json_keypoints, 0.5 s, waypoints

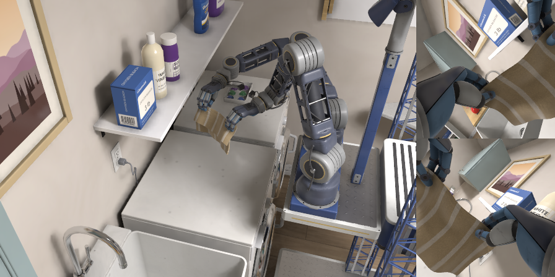R 667 -56 417, 14 61 -78, 32 71 62, 0, tips 14 35 103, 18 48 105, 4 48 104, -11 44 103. L 548 25 415, 46 38 -80, -47 -66 -59, 0, tips 14 -36 102, 17 -48 105, 3 -49 105, -11 -44 103. Camera 259 1223 1377, 23 -73 -64, -96 -29 -1
{"right": {"points": [649.9, -129.8, 510.6, 663.4, -63.7, 410.9, 670.0, -49.2, 423.4], "thumb": [14.0, 34.7, 102.9], "index": [17.7, 47.7, 105.5], "middle": [3.6, 47.5, 104.5], "ring": [-11.2, 44.1, 102.6]}, "left": {"points": [493.3, -21.3, 511.5, 543.6, 18.2, 409.5, 553.1, 31.5, 421.4], "thumb": [13.7, -35.8, 102.3], "index": [17.4, -48.5, 104.7], "middle": [3.3, -48.6, 105.2], "ring": [-11.0, -44.1, 102.6]}}

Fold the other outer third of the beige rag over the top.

{"right": {"points": [676.1, -43.1, 422.3, 673.0, 20.5, 320.2, 675.8, 36.4, 332.0], "thumb": [15.2, 50.5, 95.9], "index": [16.9, 35.8, 100.5], "middle": [3.8, 43.4, 102.4], "ring": [-10.9, 42.6, 102.0]}, "left": {"points": [501.2, 23.1, 421.7, 538.6, 69.9, 317.3, 544.7, 85.5, 328.3], "thumb": [14.7, -48.5, 96.5], "index": [16.9, -38.4, 100.7], "middle": [3.8, -43.9, 103.2], "ring": [-11.0, -44.8, 102.6]}}
